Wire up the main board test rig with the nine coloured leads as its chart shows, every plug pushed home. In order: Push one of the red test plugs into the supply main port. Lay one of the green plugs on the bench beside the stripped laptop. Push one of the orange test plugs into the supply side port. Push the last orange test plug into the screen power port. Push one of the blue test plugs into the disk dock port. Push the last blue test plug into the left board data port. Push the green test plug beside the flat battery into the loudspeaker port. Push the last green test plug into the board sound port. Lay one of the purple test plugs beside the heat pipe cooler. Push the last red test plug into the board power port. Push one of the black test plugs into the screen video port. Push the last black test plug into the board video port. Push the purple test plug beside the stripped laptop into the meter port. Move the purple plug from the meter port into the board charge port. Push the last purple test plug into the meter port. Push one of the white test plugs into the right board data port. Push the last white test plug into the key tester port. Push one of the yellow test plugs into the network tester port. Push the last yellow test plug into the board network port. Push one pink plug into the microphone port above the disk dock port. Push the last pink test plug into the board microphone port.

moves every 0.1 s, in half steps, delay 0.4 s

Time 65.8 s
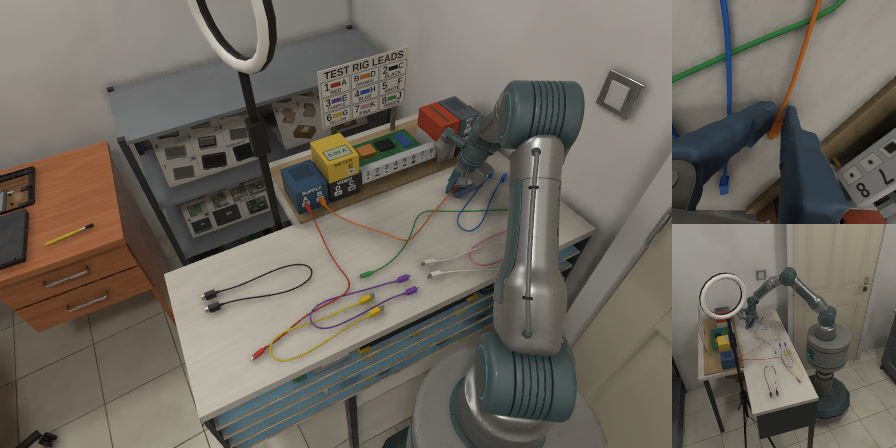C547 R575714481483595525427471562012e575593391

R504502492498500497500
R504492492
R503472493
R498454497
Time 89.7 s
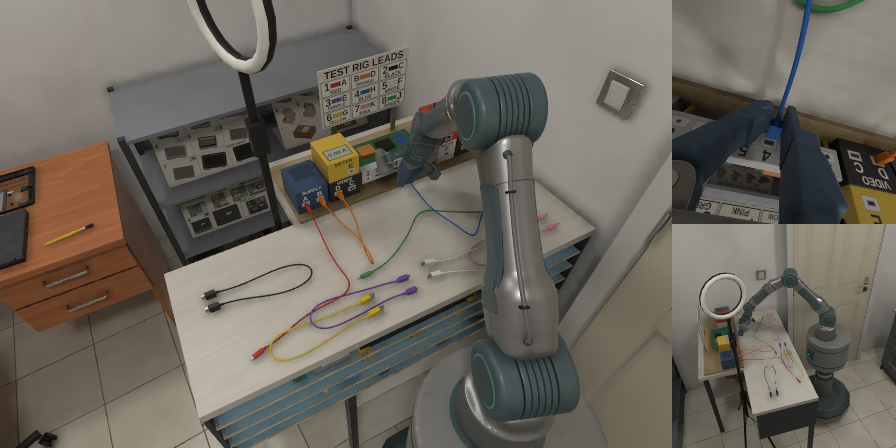C547 R539704481484593533410500457015e557585384

R556486517507500503500
R584482527512500506500
R599480531515502507500
R608482533513502505500
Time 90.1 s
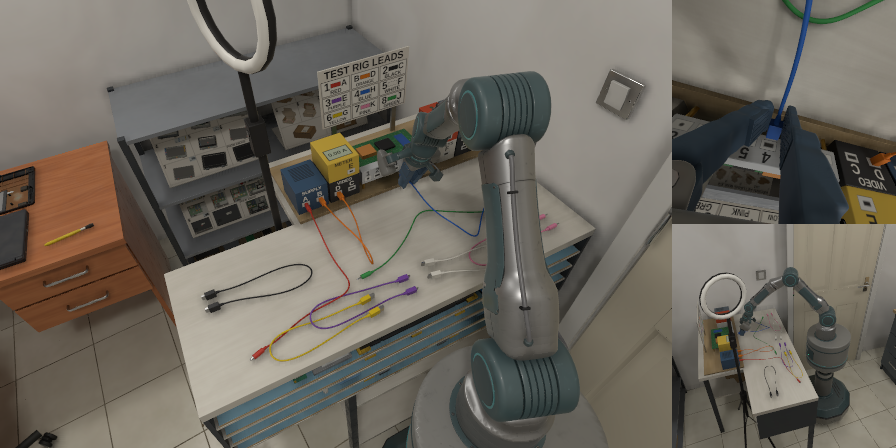C547 R540704481484593533410500457015e558585384

R609484534
R608494533499502498500
R609502532492502496500
R609508532487502492500
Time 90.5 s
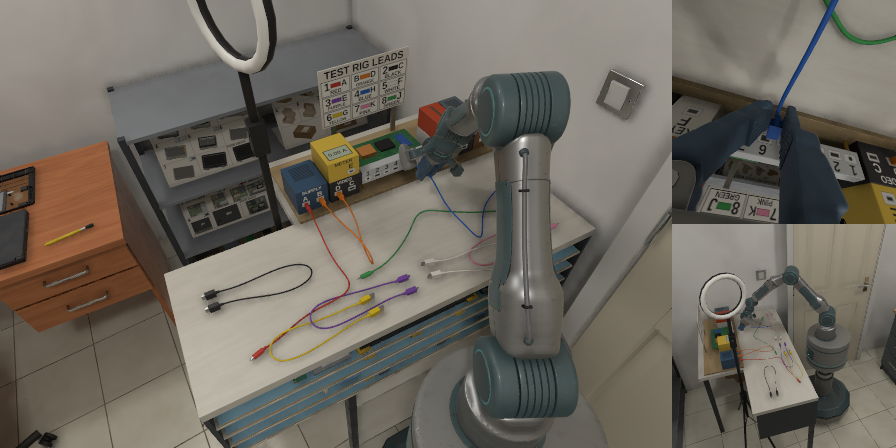C547 R558700488480589541409499457015e569586385

R605512532484502491500
R583522543484502491500
R555530552488500494500
R518532551494500495500
